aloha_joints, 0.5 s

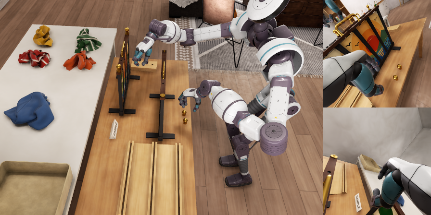R joints 83 32 -40 106 60 -62 6, 798 -3 407, 28 31 -91, 61 67 42, 22, tips 24 29 134, 25 88 135, 9 54 93. L joints 90 69 -79 139 54 -55 32, 511 148 206, 0 0 -100, -72 69 0, 50, tips 21 -23 153, 34 -94 155, 9 -93 154. Torso joints 439. Base. Camera 884 1495 1453, -11 -73 -67, -99 11 4
[1.571, 1.205, -1.376, 2.432, 0.947, -0.961, 0.558, 0.42, 0.021, -0.023, 0.153, 0.034, -0.094, 0.155, 0.009, -0.093, 0.154, 1.444, 0.561, -0.697, 1.850, 1.052, -1.085, 0.098, 0.18, 0.024, 0.029, 0.134, 0.025, 0.088, 0.135, 0.009, 0.054, 0.093, 0.439, 0.000, 0.000, 0.000]

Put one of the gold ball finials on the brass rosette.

[1.391, 1.053, -1.479, 2.381, 0.586, -0.957, 0.735, 0.42, 0.021, -0.023, 0.153, 0.034, -0.093, 0.154, 0.009, -0.093, 0.154, 1.441, 0.560, -0.698, 1.851, 1.050, -1.084, 0.099, 0.18, 0.024, 0.028, 0.134, 0.025, 0.088, 0.135, 0.009, 0.054, 0.092, 0.440, 0.000, 0.000, 0.000]
